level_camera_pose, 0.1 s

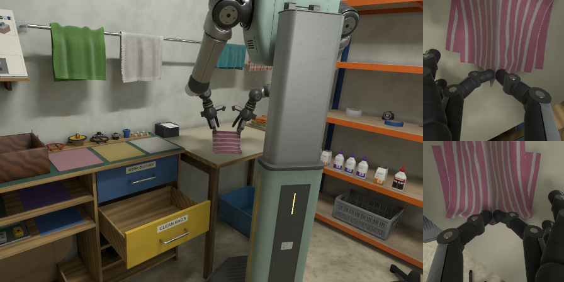R 183 419 1616, -33 94 8, -3 -9 100, 0, tips 0 -11 144, 23 79 144, 0 7 145, -23 80 144. L 45 422 1610, 31 95 10, 4 9 -100, 0, tips 0 12 144, 23 -77 146, 0 -6 144, -23 -77 145. Base. Camera 1286, 2 29 96, 100 -6 0
R546605654467594508497491600000t500500500i500500500m500500500r500500500 L511605652531595510504509400000t500500500i500500500m500500500r500500500 B500500500

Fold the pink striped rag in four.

R546599654466593511497487599000t500504499i500501499m500494498 L511599652531594512504512401000t500495498i500500499m500506497r500499500
